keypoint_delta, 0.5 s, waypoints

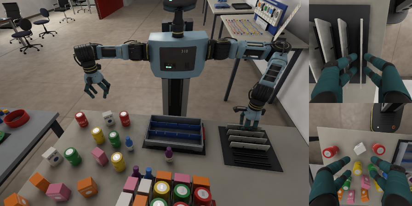R -312 472 635, 0 100 0, 100 0 -9, 45, tips 19 -30 131, 19 31 131, -19 31 131, -19 -31 131. L 439 655 536, 0 100 0, 17 0 98, 14, tips 18 15 131, 19 -15 131, -19 -15 131, -19 15 131. Base. Camera 703, -4 66 75, 100 6 0

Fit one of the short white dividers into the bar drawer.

R499500501496501499505501499t500500500i500500500m500500500r500500500 L500502500498499489502499511t500494500i500505500m500506500r500495500 B500500500
